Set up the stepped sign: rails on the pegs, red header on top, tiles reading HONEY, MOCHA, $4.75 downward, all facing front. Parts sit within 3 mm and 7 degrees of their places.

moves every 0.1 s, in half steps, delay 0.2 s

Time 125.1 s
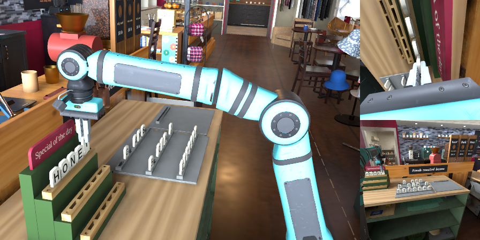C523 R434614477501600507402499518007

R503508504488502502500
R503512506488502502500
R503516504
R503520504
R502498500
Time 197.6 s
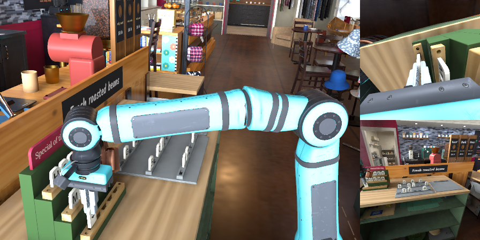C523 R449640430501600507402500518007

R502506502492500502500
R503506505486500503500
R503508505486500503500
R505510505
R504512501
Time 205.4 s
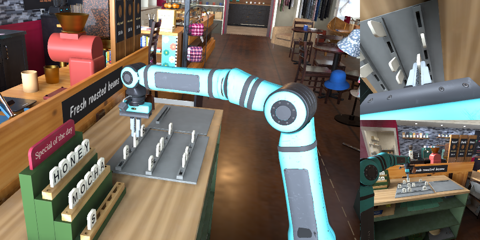C523 R463639544500600501402500518007

R495490346502500500500
R489490345
R485490346502500500500
R481492347
R478492347502500500500
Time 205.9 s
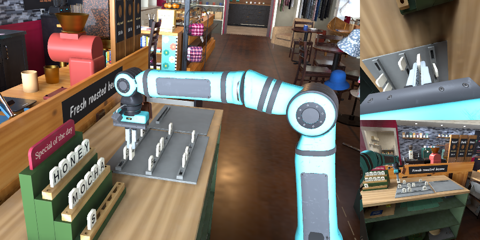C523 R462637514500600503402500518007

R476494348
R476494348502500500500
R474494348
R474494348
R474496348500500500500
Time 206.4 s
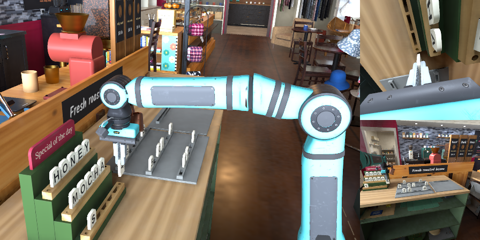C523 R458636484501600505402500518007

R476500350
R479504357502500500500
R484510373
R488516402
R493520436
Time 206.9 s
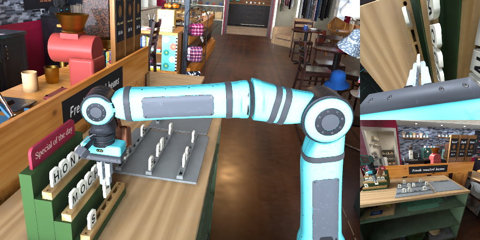C523 R452636454501600507402500518007

R497518466
hold
hold
hold
hold
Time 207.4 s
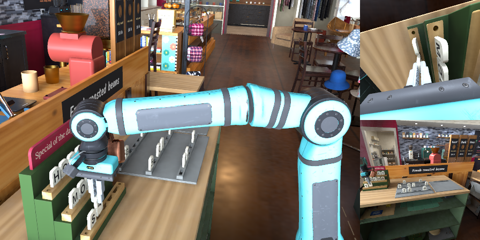C523 R451639441501600507402500518007

hold
hold
hold
R505496503
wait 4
R502500500
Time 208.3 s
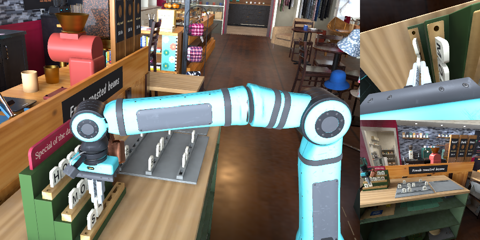C523 R451640441501600507402500518007

R500504500500500502500
R500506498
R502506498
R502506500498500502500
R502506502493500504500
R503506505486500503500
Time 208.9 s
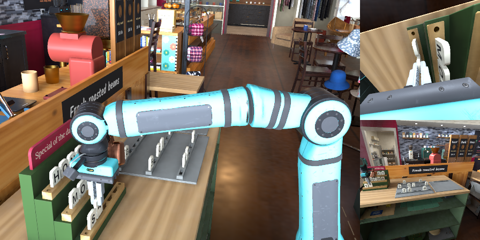C523 R450641440501600507402499518007

R503506505486500503500
R503510504
R504512501
R504512499
hold
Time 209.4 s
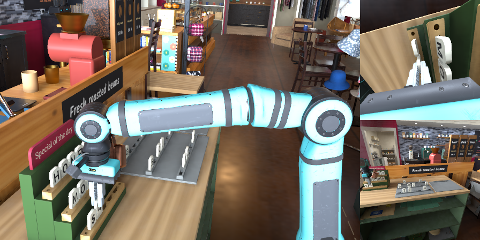C523 R450643441499600500402499519007

hold
hold
hold
R502498502500500500513
hold
hold
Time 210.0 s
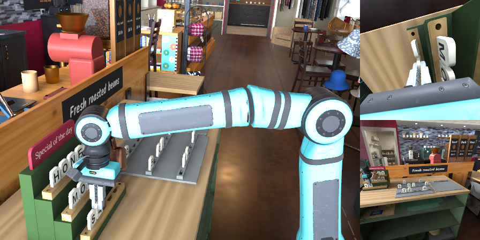C523 R451645441499600500402499518007

hold
R504492499
R502478500
R505464503
R507452515
R515450536
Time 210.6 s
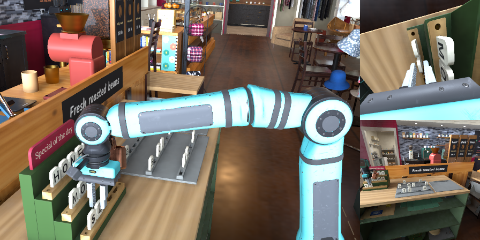C523 R451643441499600500402499518020

R524454571
R533464602
R542474626
R546484638
R547492644
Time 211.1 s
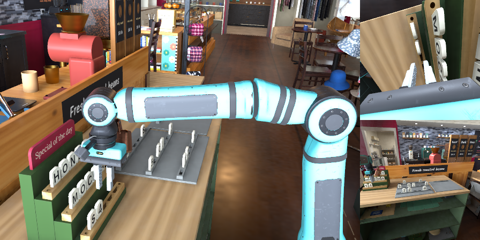C523 R454635452499600500402499518020

R547498644
R548502646
R549506645
R549510645
R547512646
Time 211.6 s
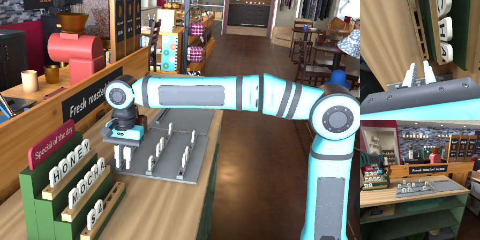C523 R463634481499600500402499518020

R547512646
R547512646
R547514646502500498500
R547514646
R547514646
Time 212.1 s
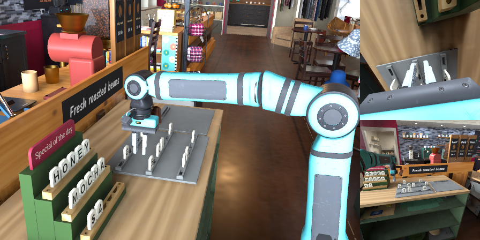C523 R472637509499600500402499518020

R547514646
R549512644
R546514640
R544512628
R537512611
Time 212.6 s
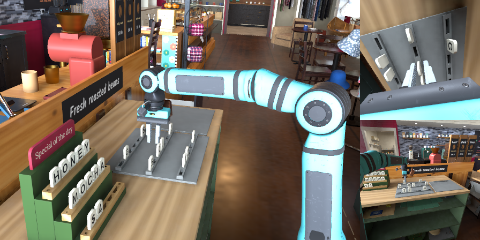C523 R481640538500600500402500518020

R528510582
R518510554
R511506526
hold
R503500504500500500500
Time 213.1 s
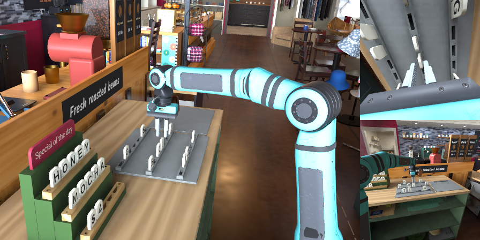C523 R487642557500600500402500518020

hold
hold
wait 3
R499496496
hold
hold
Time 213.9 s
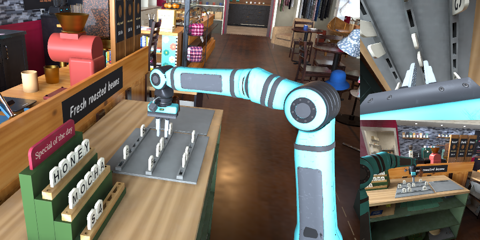C523 R487643558500600500402500518020

hold
R501510496
R499522496
R499530496
R500530498
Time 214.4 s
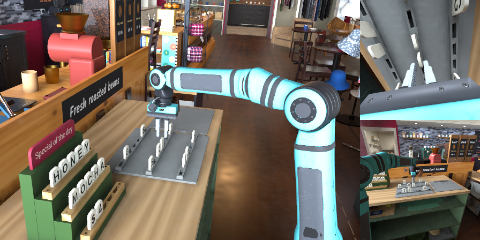C523 R487643557500600500402500518020

R502524498
R502516498
hold
hold
hold
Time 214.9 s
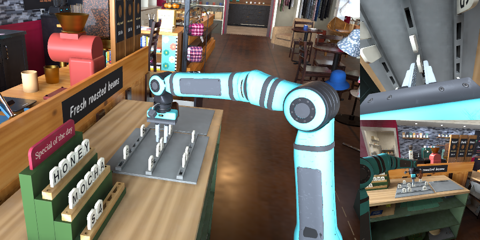C523 R487649557500600500402500518020

R502498500500500500480
hold
hold
hold
R502494498
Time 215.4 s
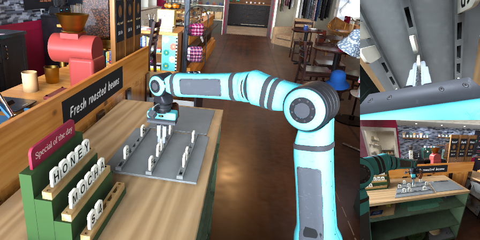C523 R487649557500600500402500518007

R502482498
R502460498
R499426494
R496396489
R489384472502500500500
R481392453
